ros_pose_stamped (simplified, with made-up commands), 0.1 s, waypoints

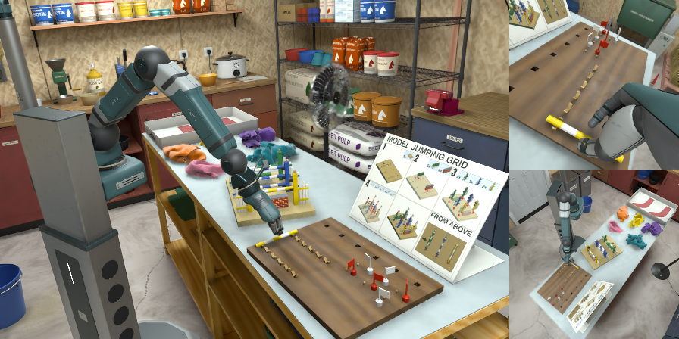R 183 -580 66, 41 6 -91, -43 -87 -25, 11, tips 16 29 124, 15 65 125, 6 44 74. Base. Camera -702 -1179 684, 74 55 -37, 57 -82 -7
pose: {position: {x: 0.1827, y: -0.5797, z: 0.0659}, orientation: {x: -0.947, y: 0.242, z: -0.196, w: 0.083}}
gripper: {position: 0.0110}
thumb: {thumb_x: 0.0155, thumb_y: 0.0286, thumb_z: 0.1242}
index: {index_x: 0.0153, index_y: 0.0651, index_z: 0.1253}
middle: {middle_x: 0.0064, middle_y: 0.0440, middle_z: 0.0737}
base: {forward: 0.0000, left: 0.0000, turn_left: 0.000}

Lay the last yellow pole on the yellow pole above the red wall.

pose: {position: {x: 0.1828, y: -0.5800, z: 0.0668}, orientation: {x: -0.946, y: 0.243, z: -0.197, w: 0.081}}
gripper: {position: 0.0109}
thumb: {thumb_x: 0.0155, thumb_y: 0.0283, thumb_z: 0.1245}
index: {index_x: 0.0147, index_y: 0.0655, index_z: 0.1253}
middle: {middle_x: 0.0063, middle_y: 0.0443, middle_z: 0.0726}
base: {forward: 0.0003, left: 0.0000, turn_left: -0.001}
